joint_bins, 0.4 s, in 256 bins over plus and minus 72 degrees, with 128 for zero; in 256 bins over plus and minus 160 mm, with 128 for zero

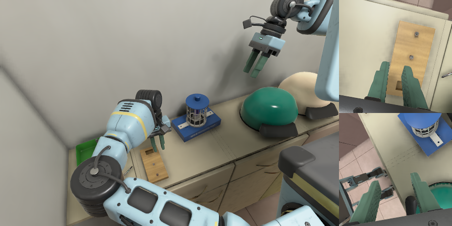R joints 132 24 -91 79 -50 85 -15, 489 -36 327, -13 42 -90, 94 -24 -24, 46. L joints 114 53 -100 93 102 -97 -141, 467 335 96, -25 2 -97, 1 100 2, 20. Torso joints 469. Base. Camera 56 400 690, 68 -20 -71, -34 -94 -6

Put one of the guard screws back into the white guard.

128 128 128 128 128 128 128 106 120 133 126 126 125 130 116 47 128 128 128 128
